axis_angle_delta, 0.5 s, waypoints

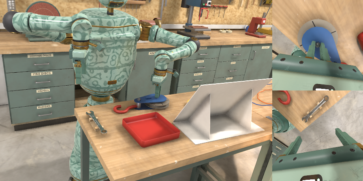R 438 -296 244, 1 1 -100, 87 -50 0, 110. L 398 161 62, 0 1 -100, 58 -82 0, 16. Base. Camera 1382 -643 622, -76 51 -40, 52 85 8

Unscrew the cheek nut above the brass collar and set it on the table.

right position: 0.0 0.0 0.0
left position: 0.0 -0.1 0.0; rotation: -0.23 0.08 0.97 2.9; gripper: 2.9
base: 0.0 0.0 0.0
